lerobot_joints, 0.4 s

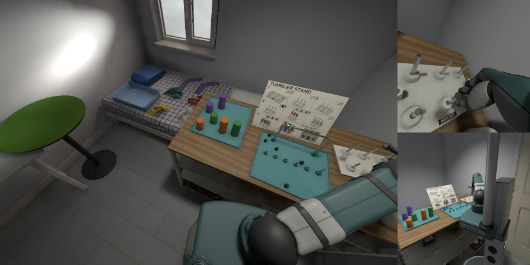R joints 58 64 50 30 0, 482 -648 105, 0 1 -100, 53 -85 -1, 0, tips 16 39 124, 24 49 125, 6 54 125. Torso joints 625. Base. Camera 13 186 770, 60 12 -79, 20 -98 0
{"j1.pos": 58.1, "j2.pos": 63.9, "j3.pos": 50.0, "j4.pos": 29.7, "j5.pos": 0.1, "grip.pos": 0, "thumb_x.pos": 15.6, "thumb_y.pos": 39.1, "thumb_z.pos": 124.0, "index_x.pos": 24.5, "index_y.pos": 49.5, "index_z.pos": 125.4, "middle_x.pos": 6.0, "middle_y.pos": 54.4, "middle_z.pos": 125.5, "t1.pos": 625.4, "forward.pos": 0.0, "left.pos": 0.0, "turn_left.pos": 0.0}

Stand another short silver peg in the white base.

{"j1.pos": 58.1, "j2.pos": 65.8, "j3.pos": 49.3, "j4.pos": 27.9, "j5.pos": 0.0, "grip.pos": 1, "thumb_x.pos": 15.6, "thumb_y.pos": 45.1, "thumb_z.pos": 122.0, "index_x.pos": 22.5, "index_y.pos": 46.5, "index_z.pos": 124.4, "middle_x.pos": 5.7, "middle_y.pos": 49.6, "middle_z.pos": 123.1, "t1.pos": 625.5, "forward.pos": 0.0, "left.pos": 0.0, "turn_left.pos": 0.0}
